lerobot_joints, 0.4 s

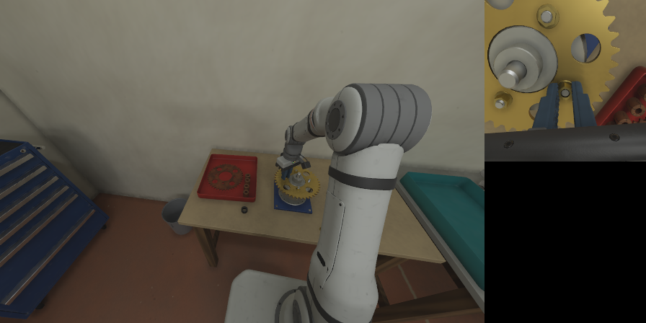R joints -7 23 109 0 48 148, 548 55 147, 0 0 -100, -63 78 0, 14. Torso joints 465. Base. Head 10 42. Camera 6 165 703, 73 13 -67, 18 -98 0
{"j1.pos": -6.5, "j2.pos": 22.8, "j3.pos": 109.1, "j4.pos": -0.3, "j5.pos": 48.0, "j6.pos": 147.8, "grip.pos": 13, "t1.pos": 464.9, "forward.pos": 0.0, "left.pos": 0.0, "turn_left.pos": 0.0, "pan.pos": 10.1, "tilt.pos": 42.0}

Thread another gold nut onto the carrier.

{"j1.pos": -6.6, "j2.pos": 22.8, "j3.pos": 109.1, "j4.pos": -0.3, "j5.pos": 47.9, "j6.pos": 146.5, "grip.pos": 22, "t1.pos": 464.7, "forward.pos": 0.0, "left.pos": 0.0, "turn_left.pos": 0.0, "pan.pos": 10.0, "tilt.pos": 42.0}
